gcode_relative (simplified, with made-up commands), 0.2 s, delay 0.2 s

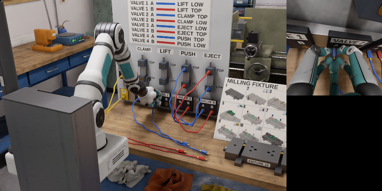R 789 93 65, 71 -14 -69, -56 -70 -44, 23, tips 0 -25 147, 23 -8 147, 5 12 145, 12 -17 93, -13 -2 145. Base. Camera -719 -664 799, 81 45 -38, 47 -88 -3

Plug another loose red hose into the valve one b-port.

G91 G1 X0.3 Y0.3 Z-0.3 A0.0 B0.0 C0.0 S25.3
M100 (middle) -0.5 -4.4 0.8
M100 (little) 5.2 -0.7 0.8
